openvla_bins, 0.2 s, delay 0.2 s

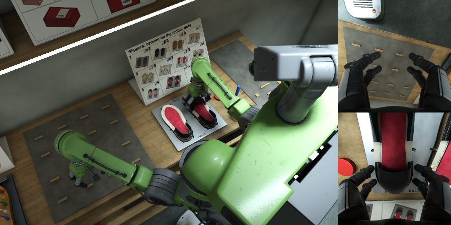R 132 -53 1396, 0 54 84, -85 44 -28, 88, tips 19 -52 146, 18 52 147, -18 51 147, -18 -52 147. L -289 232 1053, 0 55 84, -73 57 -37, 62, tips 19 39 147, 18 -39 147, -18 -39 146, -18 39 147. Base. Camera 1192, 0 -54 -84

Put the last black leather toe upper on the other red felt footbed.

128 121 118 128 128 128 180 128 128 128 128 128 128 128 128 128 128 128 128 128 128 128 128 128 128 126 128 128 128 128 128 128 128 128 128 128 128 128 128 128 128
